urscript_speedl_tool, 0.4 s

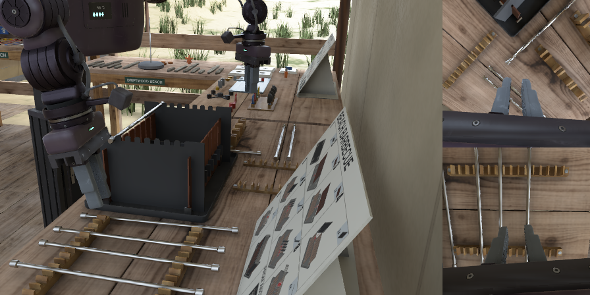R -186 302 600, 23 97 -2, -11 0 -99, 22. L 89 255 1194, 0 100 0, -48 0 88, 14. Base. Camera 457, 1 34 94, 100 -2 0

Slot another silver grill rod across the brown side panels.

speedl(in_tool([0.005, 0.057, 0.021, -0.05, 0.00, 0.20]), a=5) # right
rq_move(203) # right
speedl(in_tool([0.001, -0.001, 0.000, 0.00, 0.00, 0.00]), a=5) # left
rq_move(222) # left
set_base([0.000, 0.000, 0.000])
